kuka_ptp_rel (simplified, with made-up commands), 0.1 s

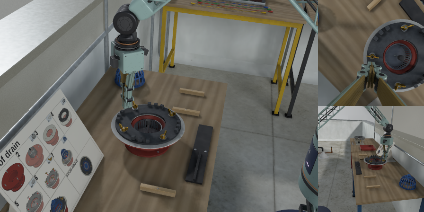R joints -7 44 89 0 47 -34, 878 101 133, 0 -1 -100, -66 75 0, 0. Torso joints 146. Base. Camera 517 1266 931, 16 -82 -55, -97 -23 5

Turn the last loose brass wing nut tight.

PTP_REL {A1 0.89, A2 0.09, A3 -0.19, A4 -0.02, A5 0.10, A6 -0.87}
